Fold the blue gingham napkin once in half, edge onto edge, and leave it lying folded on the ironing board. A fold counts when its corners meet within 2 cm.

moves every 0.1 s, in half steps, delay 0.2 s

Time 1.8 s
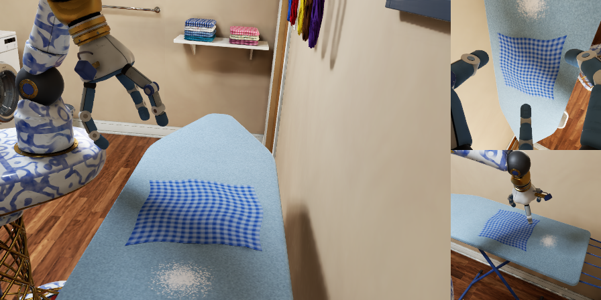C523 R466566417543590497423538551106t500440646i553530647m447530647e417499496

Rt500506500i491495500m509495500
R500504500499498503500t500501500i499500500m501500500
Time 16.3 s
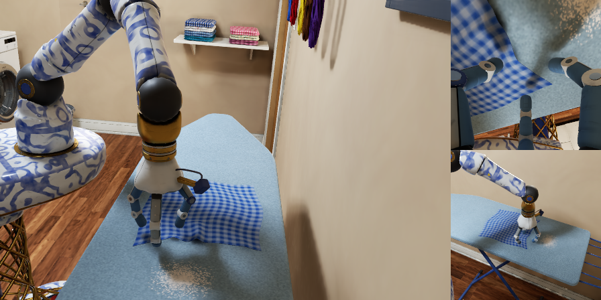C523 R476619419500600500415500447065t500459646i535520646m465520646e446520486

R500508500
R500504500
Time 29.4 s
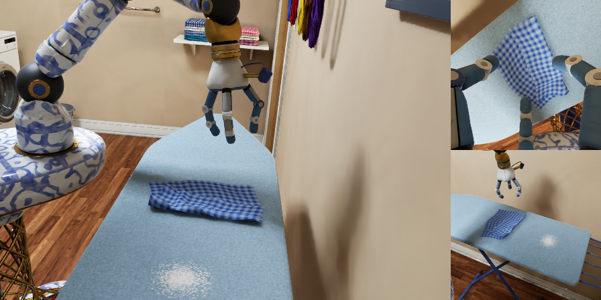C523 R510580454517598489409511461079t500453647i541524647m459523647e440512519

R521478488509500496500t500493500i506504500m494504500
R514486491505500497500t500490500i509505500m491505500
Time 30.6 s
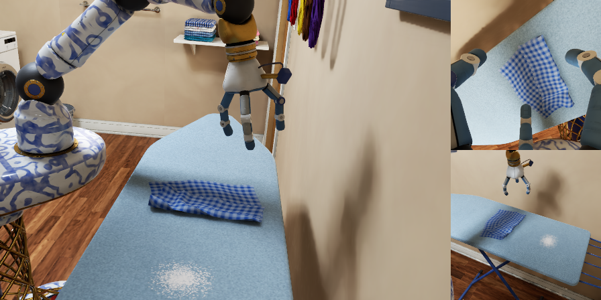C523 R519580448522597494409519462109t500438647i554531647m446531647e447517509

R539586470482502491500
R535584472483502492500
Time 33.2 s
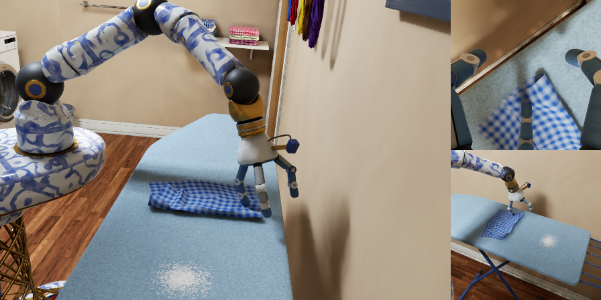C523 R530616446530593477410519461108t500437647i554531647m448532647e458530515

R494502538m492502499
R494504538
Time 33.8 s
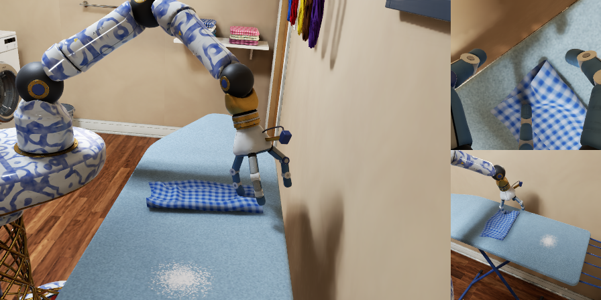C523 R528616458530593477410519461109t500438647i554531647m446532647e454527523

R498504510e502506513
R501504506e500502504
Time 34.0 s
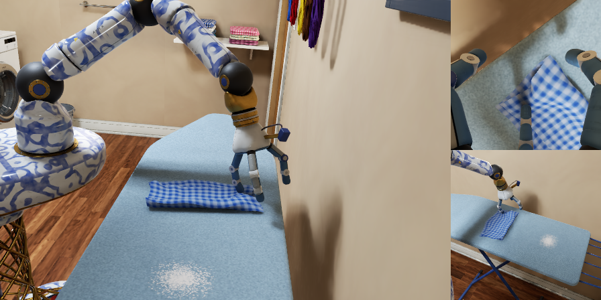C523 R528616461530593477410519461110t500438647i554531647m445532647e453526525

Rm493501499
hold
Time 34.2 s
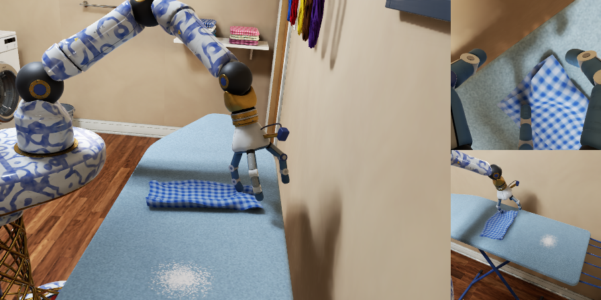C523 R528616461530593477410519461110t500438647i554531647m445532646e453527527

R502502504
R501496502
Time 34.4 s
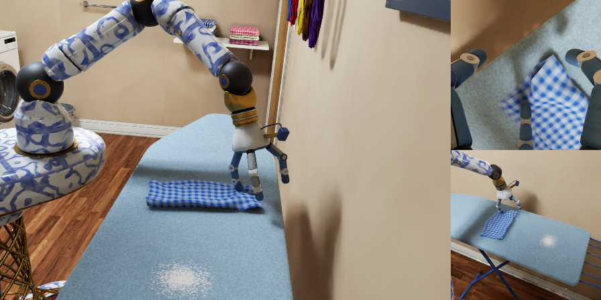C523 R528616462529593477410519461110t500438647i554531647m445532646e453527527

R501490502
R501476502m497501500
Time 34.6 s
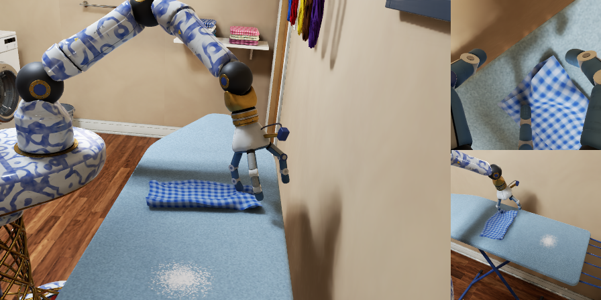C523 R528616462529593477410519461110t500438647i554531647m444532646e453527527

R498464501500502500500m504500501
R496452502497504504500m506499501
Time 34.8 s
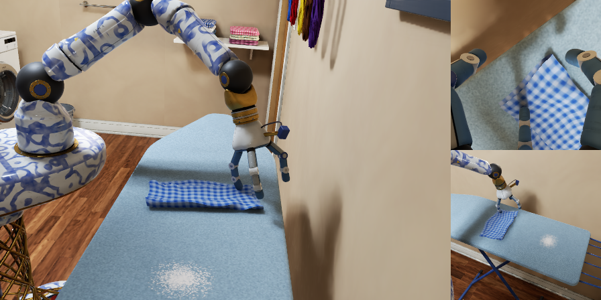C523 R528614462530593477410519461113t500438647i554531647m439532646e453527527

R495440504495504509500
R491434509493508514500m504499500
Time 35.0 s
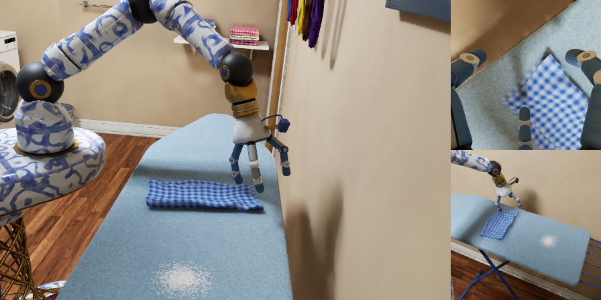C523 R528610462529593476410518462113t500438647i554531647m441533646e452525527

R487432510491512518500
R486432513487516519500m501500500
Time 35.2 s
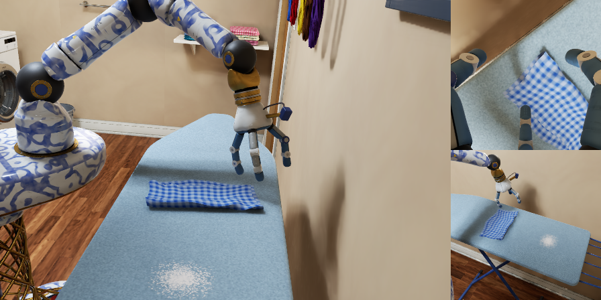C523 R527603463525593474408514463110t500438647i554531647m444532647e451525529

R485432516486518522500
R484438514486516522500
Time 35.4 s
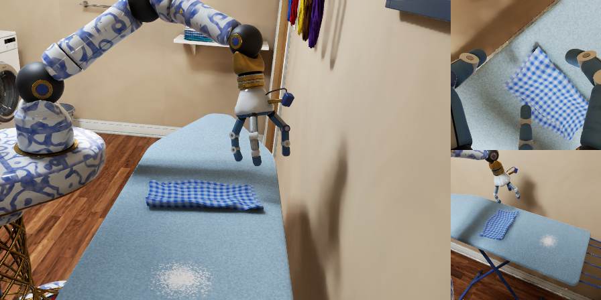C523 R525595464517594469406507467109t500437647i554531647m445532646e450525531

R487450510488512517500
R493466508491508513500
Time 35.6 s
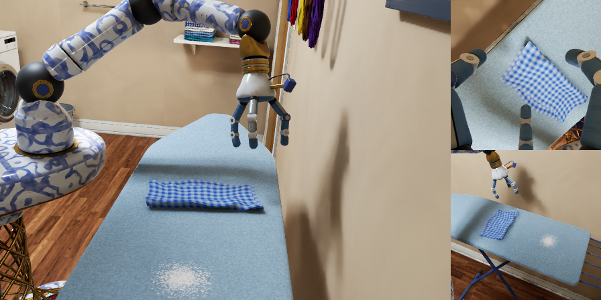C523 R523588465508593463404497474110t500437647i554531647m445532646e451527533

R494478505494506510500
hold
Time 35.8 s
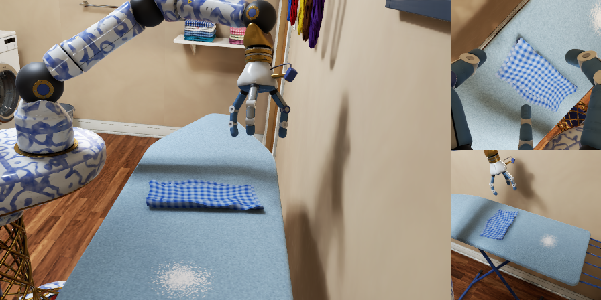C523 R522583466501591459403491478110t500437647i554531647m445532646e452528534

hold
R500500500
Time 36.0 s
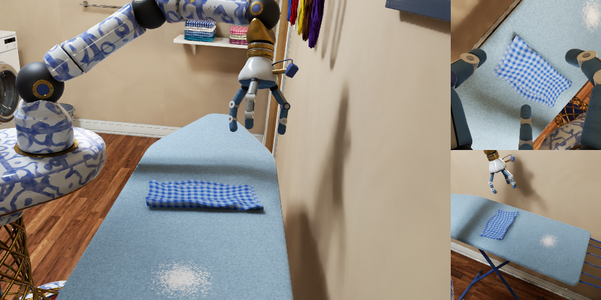C523 R521581467497591458403488480110t500437647i554531647m445532646e453529534

hold
hold
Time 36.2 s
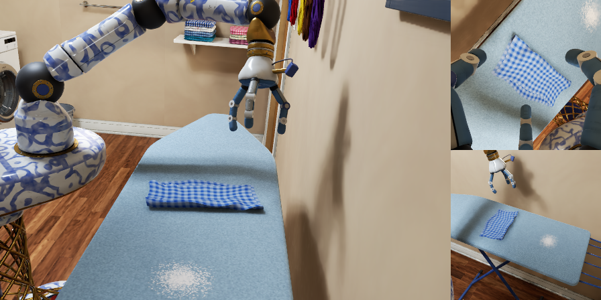C523 R521581467497591458403488480110t500437647i554531647m445532646e453529534

hold
hold
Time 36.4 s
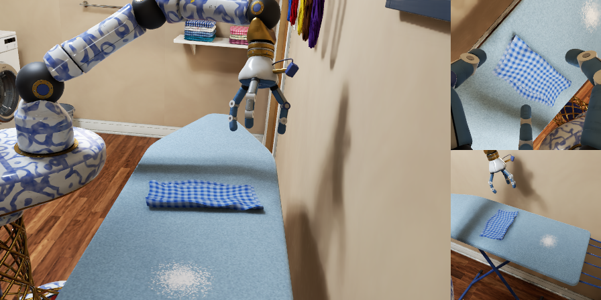C523 R521581467497591458403488480110t500437647i554531647m445532646e453529534

hold
hold
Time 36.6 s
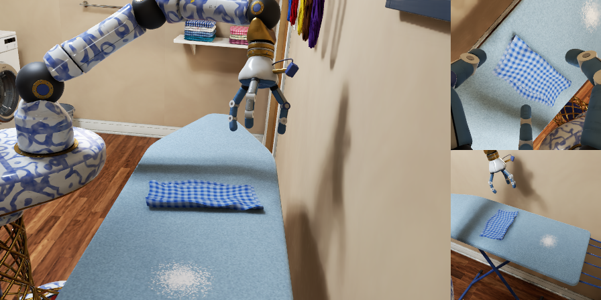C523 R521581467497591458403488480110t500437647i554531647m445532646e453530534

hold
hold
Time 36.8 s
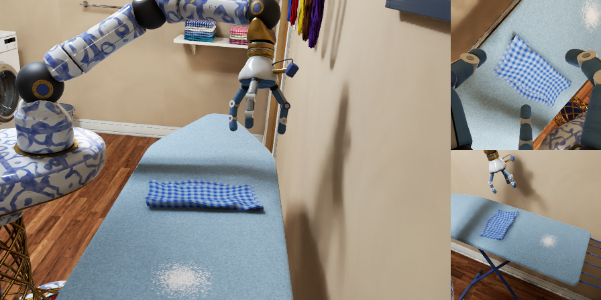C523 R521581467497591458403488480110t500437647i554531647m445532646e453530534

done
